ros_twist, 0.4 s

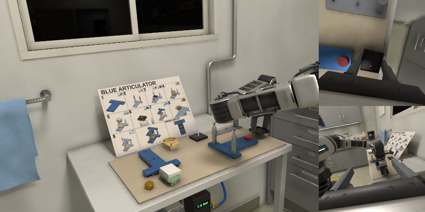R 342 -116 270, 0 99 -15, 100 1 6, 110. L 413 104 47, 14 0 -99, 2 -100 0, 54. Base. Camera -372 860 474, 90 -34 -28, -38 -92 -8

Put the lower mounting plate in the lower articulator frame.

right_twist: {linear: {x: 0.000, y: 0.000, z: 0.000}, angular: {x: 0.00, y: 0.00, z: 0.00}}
right_gripper: {position: 0.110}
left_twist: {linear: {x: 0.000, y: 0.000, z: 0.022}, angular: {x: 0.00, y: 0.00, z: 0.00}}
left_gripper: {position: 0.044}
cmd_vel: {linear: {x: 0.000, y: 0.000}, angular: {z: 0.000}}
